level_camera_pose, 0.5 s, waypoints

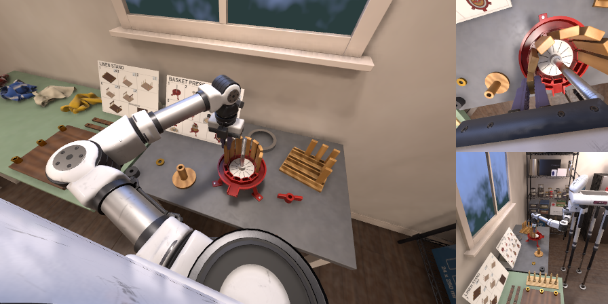R -6 474 426, 0 100 0, 94 0 -33, 11. Base. Camera 692, 0 77 64, 100 0 0
R499619356500600500594500467011 B500500500

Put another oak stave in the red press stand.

R499622356500600500594500467023
